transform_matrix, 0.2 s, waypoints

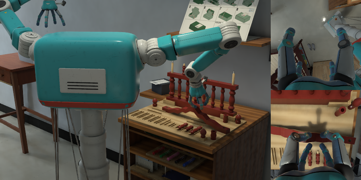R 288 -501 114, 29 -21 -93, -95 -21 -25, 34, tips 0 -24 123, 24 0 123, 0 24 123, -24 0 123. L 439 312 505, 0 0 -100, 0 -100 0, 126, tips 0 73 123, 73 0 123, 0 -73 123, -73 0 123. Base. Camera -1501 -368 746, 95 11 -30, 11 -99 -1
right matrix: 0.138 -0.946 0.294 0.288 -0.956 -0.205 -0.211 -0.501 0.260 -0.252 -0.932 0.114; gripper: 0.034; thumb: 0.000 -0.024 0.123; index: 0.024 0.000 0.123; middle: 0.000 0.024 0.123; ring: -0.024 0.000 0.123
left matrix: 1.000 -0.001 -0.003 0.439 -0.001 -1.000 -0.001 0.312 -0.003 0.001 -1.000 0.505; gripper: 0.126; thumb: 0.000 0.073 0.123; index: 0.073 0.000 0.123; middle: 0.000 -0.073 0.123; ring: -0.073 0.000 0.123
base: 0.000 0.000 0.000

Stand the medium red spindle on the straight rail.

right matrix: 0.157 -0.973 0.167 0.239 -0.976 -0.179 -0.126 -0.493 0.153 -0.143 -0.978 0.095; thumb: 0.000 -0.025 0.123
